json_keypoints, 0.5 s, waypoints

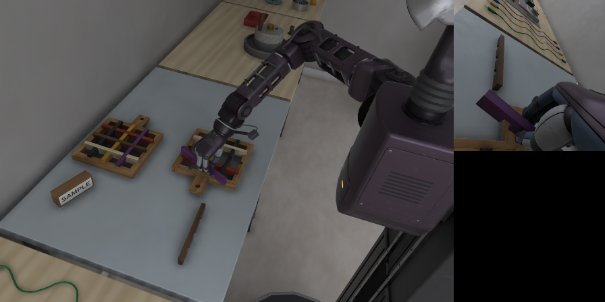R 443 -147 919, 2 1 -100, 50 87 2, 7, tips 13 28 104, 20 47 105, 7 48 105, -8 33 50, -17 31 48. Base. Camera 244 556 1653, 16 -73 -67, -95 -30 10
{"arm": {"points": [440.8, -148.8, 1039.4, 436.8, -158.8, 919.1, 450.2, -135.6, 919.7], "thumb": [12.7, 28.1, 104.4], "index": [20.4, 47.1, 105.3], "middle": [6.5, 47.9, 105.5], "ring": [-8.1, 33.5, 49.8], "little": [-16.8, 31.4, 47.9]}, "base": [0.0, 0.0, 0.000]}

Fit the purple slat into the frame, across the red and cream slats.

{"arm": {"points": [478.8, -199.7, 1039.1, 474.2, -203.5, 918.8, 493.0, -196.5, 919.6], "thumb": [14.7, 46.4, 97.2], "index": [18.1, 37.3, 101.5], "middle": [5.1, 38.7, 101.2], "ring": [-8.2, 33.6, 49.3], "little": [-16.2, 31.4, 48.3]}, "base": [-0.3, 0.3, 0.000]}
